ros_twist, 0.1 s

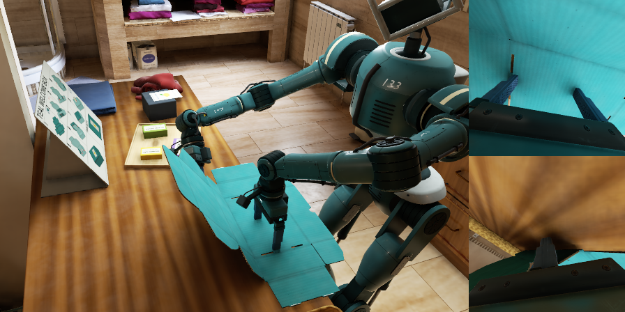R 569 -110 25, -1 71 -70, -56 -59 -58, 0. L 456 105 15, 1 0 -100, 1 -100 0, 110. Base. Camera 831 822 778, -30 -78 -55, -94 34 3

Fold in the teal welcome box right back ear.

right_twist: {linear: {x: 0.000, y: 0.000, z: 0.000}, angular: {x: 0.00, y: 0.00, z: 0.00}}
right_gripper: {position: 0.000}
left_twist: {linear: {x: 0.000, y: 0.000, z: 0.000}, angular: {x: 0.00, y: 0.00, z: 0.00}}
left_gripper: {position: 0.110}
cmd_vel: {linear: {x: 0.000, y: 0.000}, angular: {z: 0.00}}
